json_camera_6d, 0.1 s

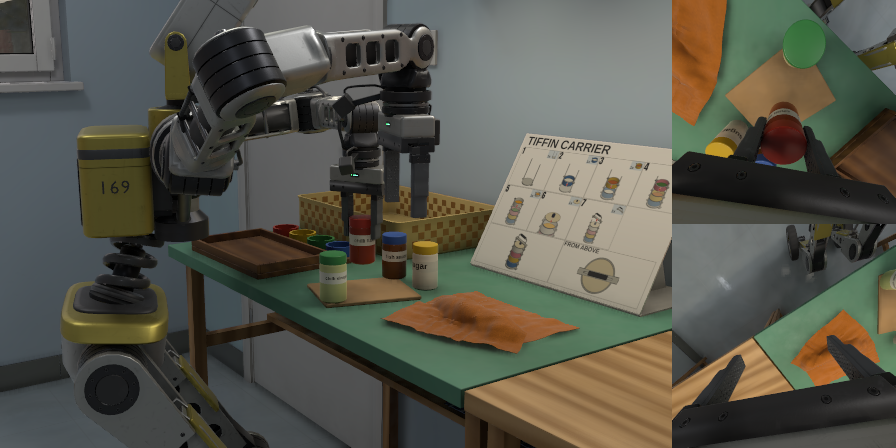R 95 -32 1176, 1 98 20, -23 -20 95, 110. L 48 12 1558, 1 98 21, -84 -11 54, 47. Base. Camera 446, -1 -98 -20
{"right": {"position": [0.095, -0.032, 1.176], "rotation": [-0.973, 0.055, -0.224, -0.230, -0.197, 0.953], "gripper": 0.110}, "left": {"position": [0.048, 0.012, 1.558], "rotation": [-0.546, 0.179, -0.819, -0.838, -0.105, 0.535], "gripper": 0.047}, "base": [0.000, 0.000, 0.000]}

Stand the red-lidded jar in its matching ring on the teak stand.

{"right": {"position": [0.095, -0.032, 1.176], "rotation": [-0.973, 0.055, -0.224, -0.231, -0.197, 0.953], "gripper": 0.110}, "left": {"position": [0.035, -0.013, 1.587], "rotation": [-0.493, 0.185, -0.850, -0.870, -0.094, 0.484], "gripper": 0.037}, "base": [0.000, 0.000, 0.000]}
